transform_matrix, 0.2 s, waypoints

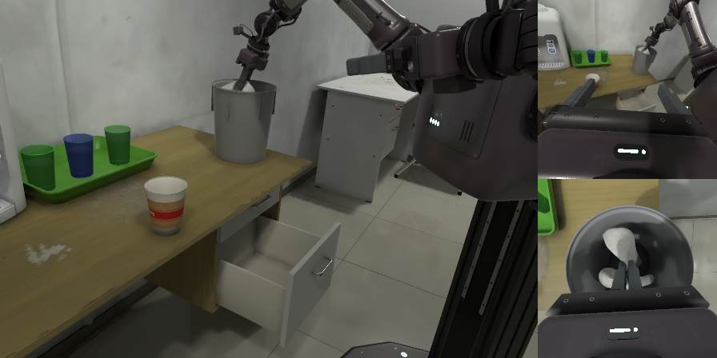R 376 -701 977, 26 -24 -93, -67 -74 0, 4. L 347 102 1173, 25 -94 -25, -95 -28 13, 110. Camera 651 603 1231, -27 -88 -40, -96 25 8
right matrix: 0.692 -0.672 0.264 0.376 -0.628 -0.741 -0.240 -0.701 0.356 0.000 -0.934 0.977; gripper: 0.004
left matrix: 0.190 -0.950 0.246 0.347 -0.206 -0.284 -0.937 0.102 0.960 0.127 -0.249 1.173; gripper: 0.110

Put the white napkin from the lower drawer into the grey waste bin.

right matrix: 0.701 -0.672 0.239 0.377 -0.638 -0.741 -0.210 -0.700 0.318 -0.005 -0.948 0.943; gripper: 0.003
left matrix: 0.189 -0.951 0.246 0.347 -0.205 -0.283 -0.937 0.101 0.960 0.127 -0.249 1.173
